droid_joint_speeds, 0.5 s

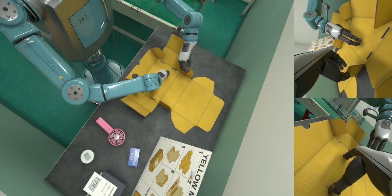R joints 65 18 -70 70 82 -55 -42, 530 -11 815, 2 2 -100, 16 99 3, 96, tips 16 -11 122, 21 106 124, 4 108 125. L joints 57 24 -43 75 69 -60 -75, 626 117 881, 50 -1 -86, 2 100 0, 20, tips 15 -30 125, 21 -65 125, 4 -65 125. Torso joints 294. Base. Camera 634 -367 1581, -14 30 -94, 86 51 4

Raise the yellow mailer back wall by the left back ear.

[0.00, 0.00, 0.00, 0.00, 0.00, 0.00, 0.00, 0.08, 0.000, 0.000, 0.000, 0.000, 0.000, 0.000, 0.000, -0.003, 0.000, 0.01, -0.08, 0.00, -0.21, 0.03, 0.07, -0.15, 0.97, 0.000, -0.018, 0.000, 0.000, 0.014, 0.000, 0.000, 0.018, 0.000, 0.000, 0.000, 0.000, 0.000]
